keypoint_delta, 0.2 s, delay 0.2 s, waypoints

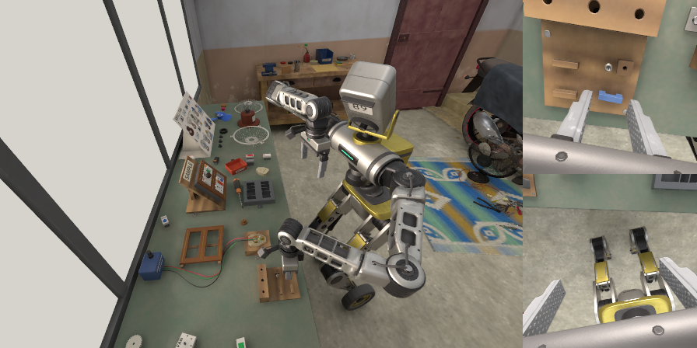R 157 508 667, 0 100 0, -34 0 94, 110. L 57 769 418, 0 100 0, 0 0 100, 41. Base. Camera 808, -3 63 77, 100 5 0

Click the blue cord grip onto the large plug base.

R500500500 L501517501 B500500500
